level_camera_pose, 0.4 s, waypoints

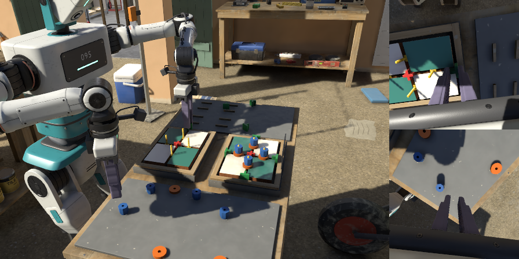R -221 533 670, 0 100 0, 19 0 -98, 18. L -51 591 1122, -1 100 0, 31 0 95, 18. Camera 659, -2 48 88, 100 4 0
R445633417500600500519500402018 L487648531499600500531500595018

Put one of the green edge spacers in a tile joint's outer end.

R445633418 L487649531499600500532501595000
